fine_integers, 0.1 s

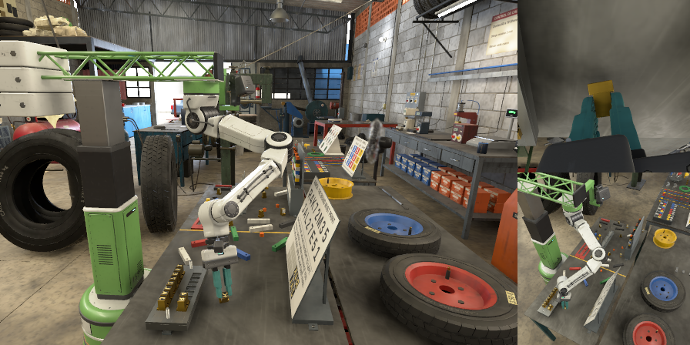R 491 -499 43, 18 -39 -91, 91 41 0, 17. Base. Camera 624 -1247 588, -5 97 -25, 100 5 1
49125,-49869,4318,14978,23098,-3283,1741,0,0,0

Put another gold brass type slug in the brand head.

49188,-49835,4593,15193,21360,-4649,0,1,-2,0
